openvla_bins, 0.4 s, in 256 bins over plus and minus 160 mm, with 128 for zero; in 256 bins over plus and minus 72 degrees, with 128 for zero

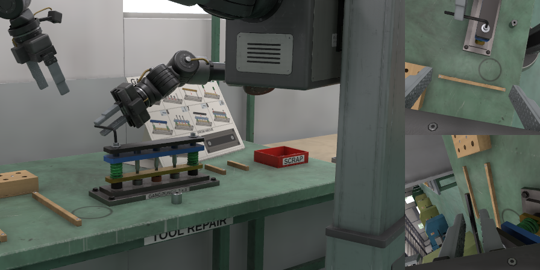R -252 -21 1503, -69 58 -43, 40 80 44, 21. L -340 -111 1354, 32 85 42, 59 16 -79, 110. Base. Camera 1293, 1 -98 -19

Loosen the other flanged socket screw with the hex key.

120 127 139 127 128 127 50 128 128 128 128 128 128 255 128 128 128
